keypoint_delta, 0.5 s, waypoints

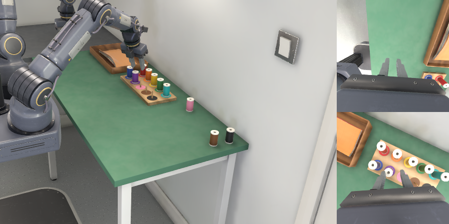R -94 734 1753, 18 94 29, 86 0 -52, 41. L -417 685 1846, 0 100 0, 88 0 48, 20. Base. Camera 1617, 3 48 88, 100 -6 0

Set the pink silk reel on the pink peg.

R624492377536496511522495467 L500500500500500499500500499 B500500500
